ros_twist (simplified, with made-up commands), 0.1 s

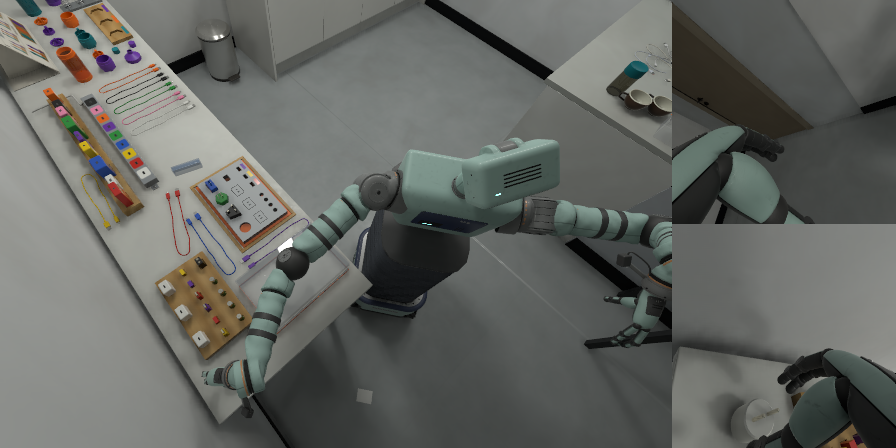R 647 -538 58, 0 0 -100, 13 -99 0, 60, tips 13 2 105, 20 75 105, 5 75 106. L 352 371 306, 0 0 -100, -100 0 0, 81, tips 13 10 103, 18 -89 104, 3 -90 105. Base. Camera 591 -296 1019, -44 -3 -90, -18 98 6

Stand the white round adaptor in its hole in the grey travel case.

right_twist: {linear: {x: 0.001, y: 0.000, z: -0.092}, angular: {x: 0.00, y: 0.00, z: 0.00}}
right_gripper: {position: 0.051}
right_thumb: {thumb_x: 0.001, thumb_y: 0.016, thumb_z: 0.000}
right_index: {index_x: 0.000, index_y: -0.025, index_z: 0.000}
right_middle: {middle_x: 0.000, middle_y: -0.023, middle_z: 0.000}
left_twist: {linear: {x: 0.000, y: 0.000, z: 0.000}, angular: {x: 0.00, y: 0.00, z: 0.00}}
left_gripper: {position: 0.081}
left_thumb: {thumb_x: 0.000, thumb_y: 0.000, thumb_z: 0.000}
left_index: {index_x: 0.000, index_y: 0.000, index_z: 0.000}
left_middle: {middle_x: 0.000, middle_y: 0.000, middle_z: 0.000}
cmd_vel: {linear: {x: 0.000, y: 0.000}, angular: {z: 0.00}}
